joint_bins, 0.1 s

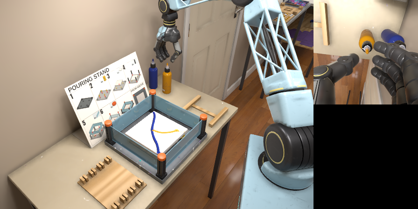R joints 60 46 26 73 -21 65 -18, 631 -572 225, 0 0 -100, 97 -25 0, 26, tips 0 -25 176, 30 23 178, 0 24 178, -30 23 178. Torso joints 551. Base. Camera 251 622 897, 27 -73 -62, -94 -35 0

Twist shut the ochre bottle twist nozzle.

128 128 128 128 128 128 128 44 128 128 128 128 128 128 128 128 128 128 128 128 128 128 128 128
